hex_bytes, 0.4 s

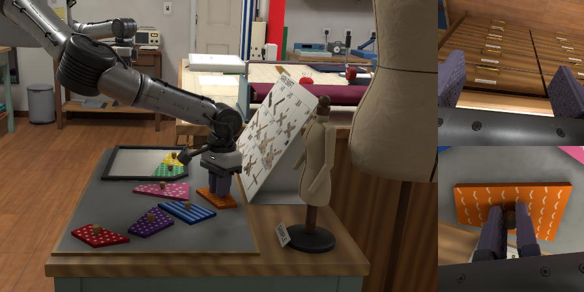R 21 447 1060, 0 100 0, -66 0 75, 14. L -356 302 1842, 0 100 0, -7 0 100, 94. Base. Camera 482, 1 30 95, 100 -4 0

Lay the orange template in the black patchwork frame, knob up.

80981C73C7FF8027F2FF4800800800800800800000800800800
